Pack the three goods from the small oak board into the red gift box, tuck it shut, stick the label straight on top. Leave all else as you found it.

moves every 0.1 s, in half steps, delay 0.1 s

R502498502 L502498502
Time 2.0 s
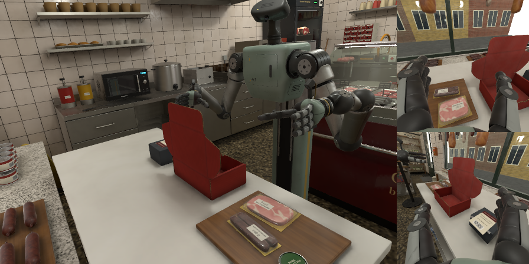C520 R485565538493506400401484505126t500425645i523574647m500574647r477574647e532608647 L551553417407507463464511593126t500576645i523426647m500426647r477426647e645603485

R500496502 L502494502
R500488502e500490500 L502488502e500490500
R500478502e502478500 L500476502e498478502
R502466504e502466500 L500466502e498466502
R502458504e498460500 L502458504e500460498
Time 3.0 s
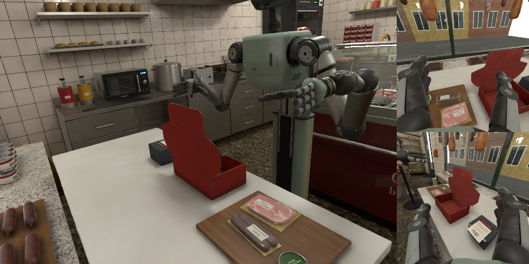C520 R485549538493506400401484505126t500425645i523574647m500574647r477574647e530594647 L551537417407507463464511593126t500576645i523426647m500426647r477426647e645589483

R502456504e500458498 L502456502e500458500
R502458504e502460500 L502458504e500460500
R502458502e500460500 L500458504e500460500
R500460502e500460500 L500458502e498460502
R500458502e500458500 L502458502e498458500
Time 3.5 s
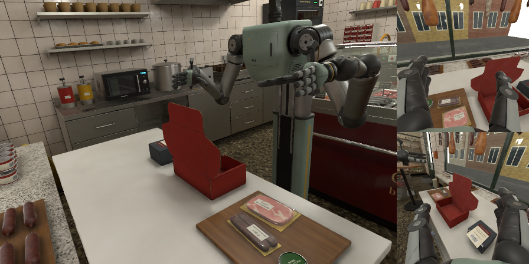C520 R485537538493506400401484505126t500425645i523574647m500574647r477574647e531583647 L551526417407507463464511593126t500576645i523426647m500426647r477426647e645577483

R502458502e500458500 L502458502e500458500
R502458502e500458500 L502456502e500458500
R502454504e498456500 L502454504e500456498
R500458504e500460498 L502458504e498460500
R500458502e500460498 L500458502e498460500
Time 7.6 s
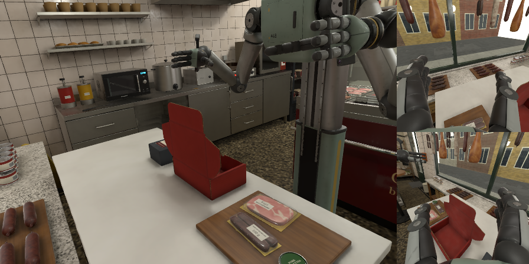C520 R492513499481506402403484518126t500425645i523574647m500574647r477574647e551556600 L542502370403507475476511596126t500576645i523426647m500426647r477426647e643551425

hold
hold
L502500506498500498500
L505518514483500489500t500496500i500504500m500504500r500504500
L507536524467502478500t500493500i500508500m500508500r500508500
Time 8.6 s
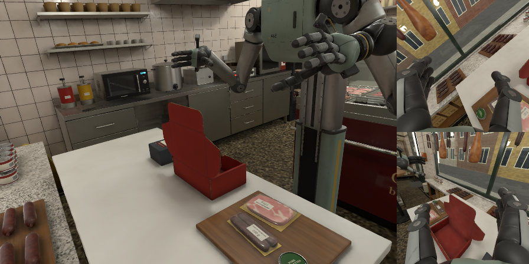C520 R492513498481506402403484518126t500425645i523574647m500574647r477574647e551556600 L544516377406523474494564577115t500568645i523435647m500435647r477435647e652550430

L508564538425524453500t500495501i500502500m500502500r500502500
L510562537425530453500t500500499i500501500m500501500r500501500e524490504
L510562535429532452500t500499500i500501500m500501500r500501500e520492505
L510562535431534454500t500493501i500503501m500503501r500503501e518490501
L510564537431538452500t500500499i500499500m500499500r500499500e518490499
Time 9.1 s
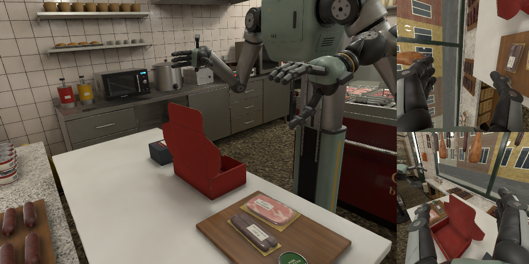C520 R491513498481506402403484518126t500425645i523574647m500574647r477574647e551556600 L547536387415545472544589508110t500565645i523437647m500437647r477437647e661548433

L510562535435542454500t500501499i500499499m500499499r500499499e516488493
L510562535437544454500t500503499e512486493
L510564535439548452500e509488487
L508562536441550454500
L506564532445554453500
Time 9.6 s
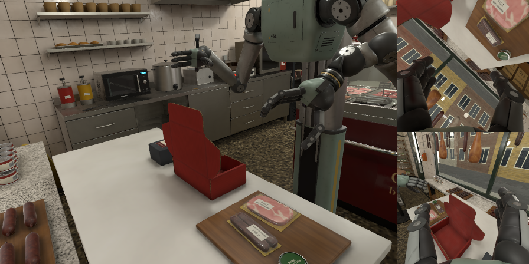C520 R491513498481506402403484518126t500425645i523574647m500574647r477574647e551556600 L549552395426561472564553445110t500565645i523437646m500437646r477437646e664546432

L506566532447556453500
L504566528449560453500
L502566526453562453500
L497568520455564453500e468476432
L493570516459566452500e459462414
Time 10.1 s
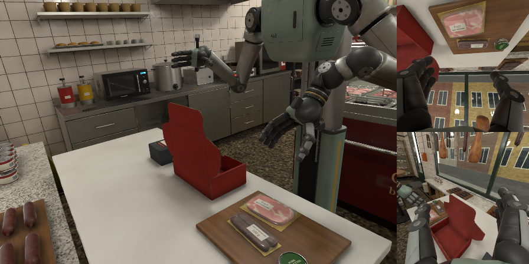C520 R491513498481506402403484518126t500425645i523574647m500574647r477574647e551556600 L550570403441576474532492406111t500565645i523436646m500436646r477436646e662542424

L489570509463570452500e442456409
L484566501465572454500e428456414
L482562497469572456500e423460425
L482556495473570460500e422470445
L484548493482560465500e430484464
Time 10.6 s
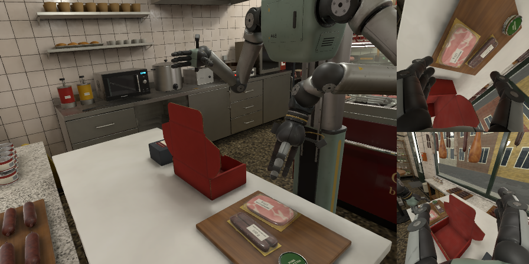C520 R491513498481506402403484518126t500425645i523574647m500574647r477574647e551556600 L546589404461589476459460418111t500565645i523436646m500436646r477436646e646532403

L483540491488546473500e438492478
L490522495495522486500e463496488
Le486500497
L502498504500500500500
hold
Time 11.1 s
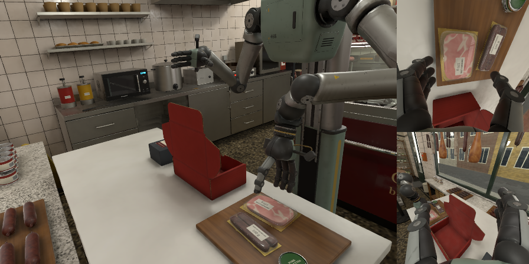C520 R491513498481506402403484518126t500425645i523574647m500574647r477574647e551556600 L542598402472593477428464441111t500565645i523436646m500436646r477436646e634529397

hold
hold
hold
L500508496507500492500t500495500i500505500m500505500r500505500e478494493
L498518492517502485500t500494500i500506500m500506500r500506500e457488487
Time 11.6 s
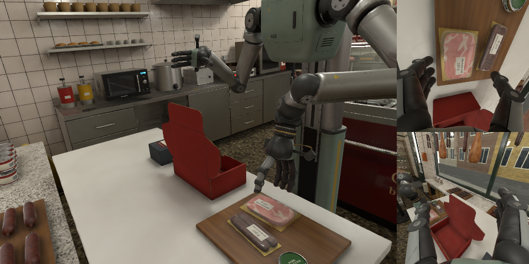C520 R492513498481506402403484518126t500425645i523574647m500574647r477574647e551556600 L543599402474594480427467440109t500564645i523438646m500438646r477438646e632529397

L493526486523502479500i500506500m500506500r500506500e441484482
L493534484528500474500i500505500m500505500r500505500e427482483
L493536486526500474500e427486491
L495540490523500479500t500498500e436492498
L500538494513500487500t500501500e456492499
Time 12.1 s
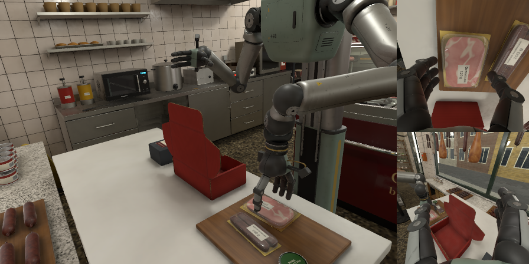C520 R491513498481506402403484518126t500425645i523574647m500574647r477574647e551556600 L541609399495600502423497437097t500559645i523445646m500445646r477445646e616525393

L502532498t500497501i500503501m500503501r500503501e478492497
L502518502500500500500t500498500i500500501m500500501r500500501
hold
Lm500499500r500499500
hold
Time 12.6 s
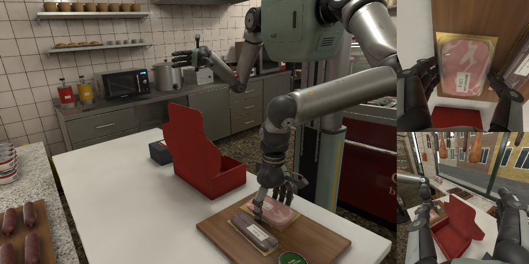C520 R492513499481506402403484518126t500425645i523574647m500574647r477574647e552556600 L541613399497600504422501437094t500557645i523446647m500445647r477445647e613524393

Lt500499500i500502500
Lt500495500i500506500m500504500r500504500
Lt500492500i500509500m500507500r500507500
Lt500489500i500512500m500510500r500510500
Lt500501500i500513501m500511500r500511500
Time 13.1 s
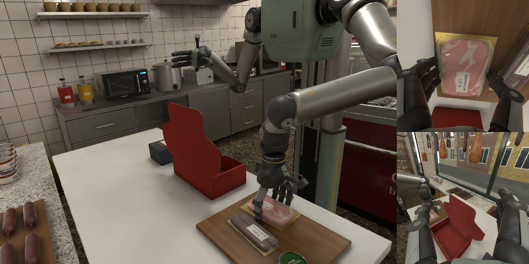C520 R492513499481506402403484518126t500425645i523574647m500574647r477574647e551556600 L541613399497600504422501437084t500552645i523449646m500451647r477452647e613524393

Lt500497500i500503501m500501500r500501500
Lt500489500i500505501m500504500r500503500
Lt500480499i500508500m500507500r500506500
Lt500480499i500511500m500509500r500508500
Lt500479498i500514499m500514499r500512499
Li500514500m500515499r500513499
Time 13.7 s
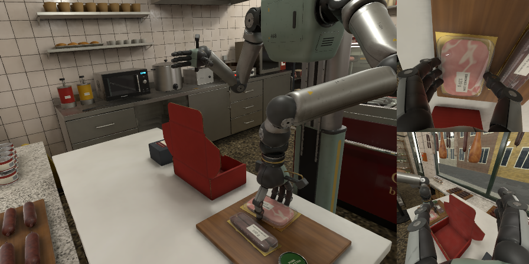C520 R491513498481506402403484518126t500425645i523574647m500574647r477574647e551556600 L541613399498600504422501437079t500549645i523453646m500453647r477454647e613524393

hold
hold
L502490500e501488492
L502474502e501474484
L498454504498500504500e503462478
L495440514498500506500e502452474
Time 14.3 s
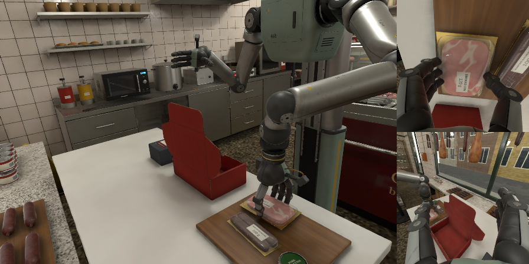C520 R491513498481506402403484518126t500425645i523574647m500574647r477574647e551556600 L541610399497600504422500437078t500549645i523453647m500453647r477455647e613522391

L482434537499500514500e506450474
L470436562499502522500e509460479
L463444576500502526500
L461452581500500528500
L455458583502500524500
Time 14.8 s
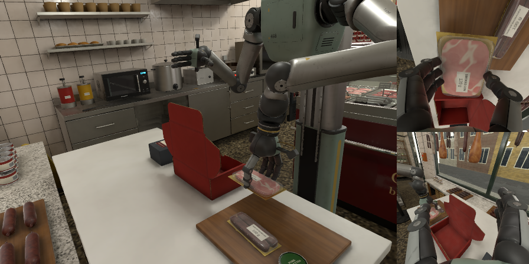C520 R492513498481506402403484518126t500425645i523574647m500574647r477574647e551556600 L533594412480598503423486438078t500549645i523453647m500453647r477455647e615511386

L451464583503502520500
L445472582505504512500
L441480582506504506500
L437488582510504497500e405502524
L437498578511506489500e389476523
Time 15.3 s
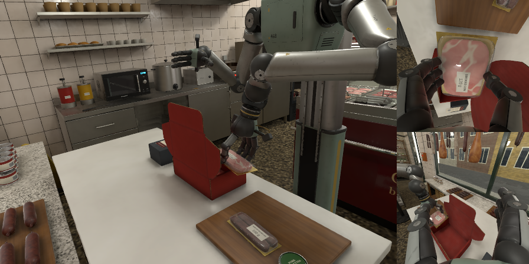C520 R491513498481506402403484518126t500425645i523574647m500574647r477574647e551556600 L519587435468595508424480438078t500549645i523453647m500453647r477455647e606516390

L434502572513508483500e382464529
L438506568513508481500e384462537
L451504553511504485500e412474538
L462502540509504489500e434482534
L483500521506502494500e463490522
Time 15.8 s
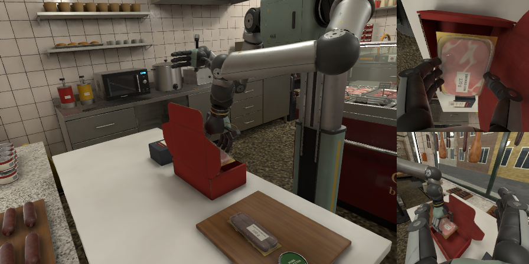C520 R491513499481506402403484518126t500425645i523574647m500574647r477574647e551556600 L502589453484597521419499442078t500549645i523453647m500453647r477455647e575508400

hold
L504498500
hold
hold
hold
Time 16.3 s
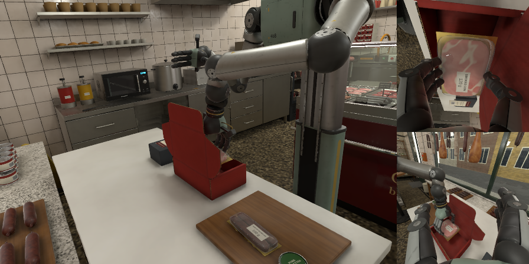C520 R491513499481506402403484518126t500425645i523574647m500574647r477574647e552556600 L502589454485597521419500442078t500549645i523453647m500453647r477455647e573508401

L502510498494500496500e479488509
L502522496485500491500e461480520
L500536496479502487500e446482537
L502548496479502485500e443486548
L504566496483500489500e455504547
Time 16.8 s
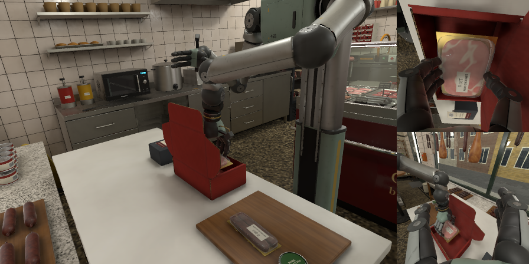C520 R491513499481506402403484518126t500425645i523574647m500574647r477574647e551556600 L502596453493599511418500443078t500549645i523453647m500453647r477455647e567505405

L502574498490500495500
L504570498
L504552498498500500500
L506538500
L502524500
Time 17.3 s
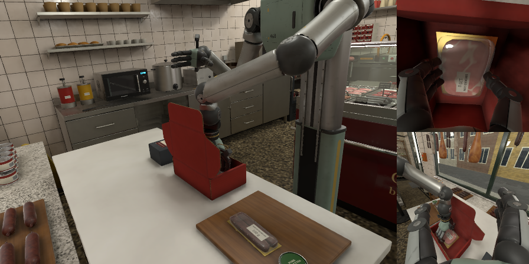C520 R491513499481506402403484518126t500425645i523574647m500574647r477574647e552556600 L502614452497600504418500443078t500549645i523453647m500453647r477455647e560511415

L502514500
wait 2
L502498500t500484499i500510499m500511499r500508500
Lt500495500i500503500m500504500r500503500
Lt500501500i500499500m500499500r500499500
hold
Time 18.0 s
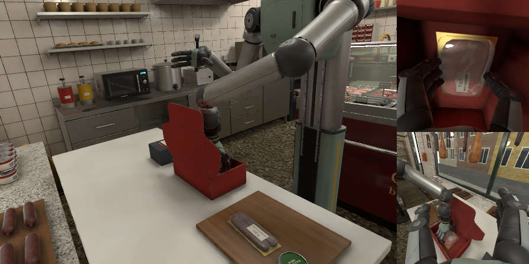C520 R491513499481506402403484518126t500425645i523574647m500574647r477574647e552556600 L502616452497600504418500443079t500550645i523453647m500453647r477455647e560511415

Lt500501500i500499500m500499500r500499500
Li500498500m500498500r500499500
Lt500503500i500496500m500497500r500497500
Lt500504500i500493500m500496500r500496500
L504496500
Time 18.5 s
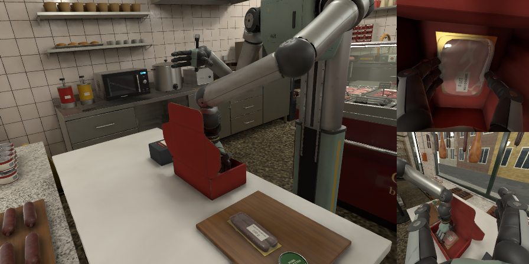C520 R491513499481506402403484518126t500425645i523574647m500574647r477574647e552556600 L502616452497600504418500443086t500553645i523450647m500450647r477451647e560511415

Lt500502500m500499500
Lt500501500i500501500r500498500
L504498500t500499500r500498500
Lm500499500
hold
L502484500t500502500i500498500m500497500r500497500
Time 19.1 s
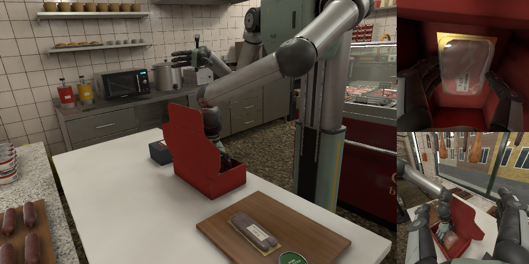C520 R491513499481506402403484518126t500425645i523574647m500574647r477574647e552556600 L502615452497600504418500443088t500554645i523448647m500448647r477448647e561511415

L504458502
L504432502r500498500
L504412502
L514408495500498506500e511440459
L535420486499496520500e546444431
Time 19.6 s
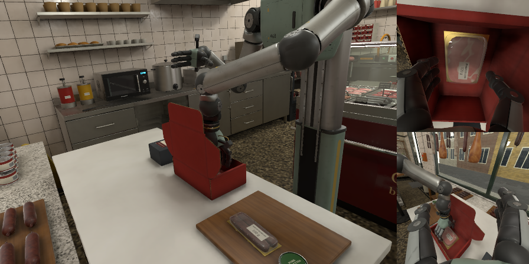C520 R491513499481506402403484518126t500425645i523574647m500574647r477574647e552556600 L502600453496600504418499442092t500556645i523446647m500446647r477446647e562502408

L558440470498492530500
L571458455498488534500
L570470441494486532500e614500431
L568480428488484525500e603498447
L557488418483482513500e578494465
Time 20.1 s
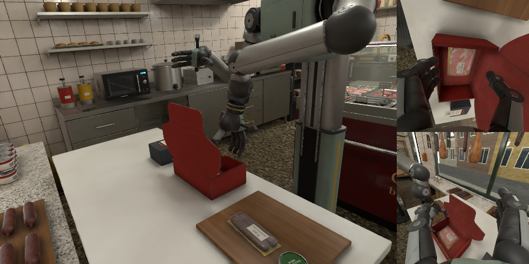C520 R492513498481506402403484518126t500425645i523574647m500574647r477574647e551556600 L518586441469595498428475435092t500556645i523446647m500446647r477446647e589497388

L543496413482482501500
L536502410484482497500
L534506408488484495500
L536506404492486495500
L532508402498490498500
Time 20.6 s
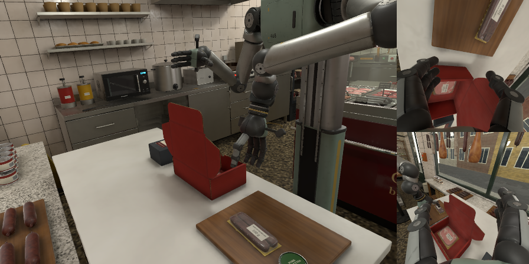C520 R491513499481506402403484518126t500425645i523574647m500574647r477574647e552556600 L527586418469593481438465430092t500556645i523446647m500446647r477446647e600495383

L530510404504492500500
L528512402510494499500
L526514400518496501500
L522516398524498504500
L520518399528500506500
